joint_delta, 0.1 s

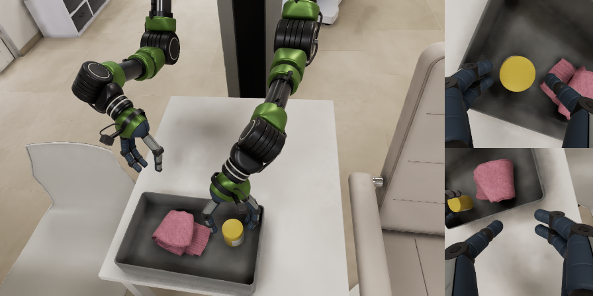R joints 8 26 90 53 -87 106, 692 -179 151, 32 21 -92, -25 -92 -30, 43, tips 0 -31 146, 12 29 147, -12 29 147. L joints -11 42 50 37 -57 106, 791 39 65, 31 0 -95, 35 -93 12, 69, tips 0 44 145, 12 -42 146, -12 -43 147. Torso joints 603. Base. Camera 1142 146 765, -63 -18 -75, -15 98 -11

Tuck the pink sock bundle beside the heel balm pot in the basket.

R481516476484515494499t500500500i500500500m500500500 L501485592475437551501t500501500i500500500m500500500 B500500500
